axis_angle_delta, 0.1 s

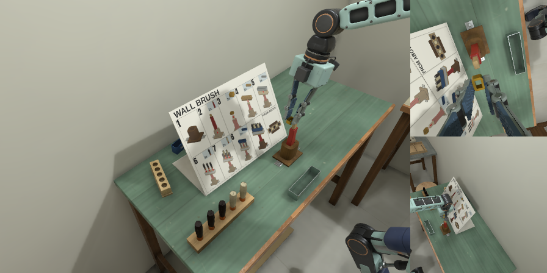R 519 -21 202, 7 22 -97, -98 17 -3, 20. Base. Camera 278 644 751, 50 -53 -69, -76 -65 -5

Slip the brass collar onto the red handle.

position: -0.5 -2.2 -0.1; rotation: -0.19 0.41 0.89 4.5; gripper: 1.5
